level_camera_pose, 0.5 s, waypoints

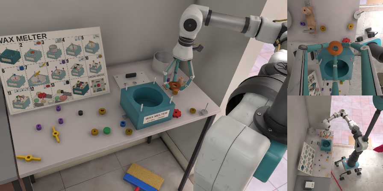R 218 634 859, 0 100 0, -7 0 -100, 49, tips 0 -31 199, 27 16 199, -26 15 199. Base. Camera 753, 8 64 77, 99 -13 0
R554659465500600500493500400049t500500500i500500500m500500500 B500500500

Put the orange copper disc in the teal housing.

R528662450500600500493500400034t500514497i483488495m518489495
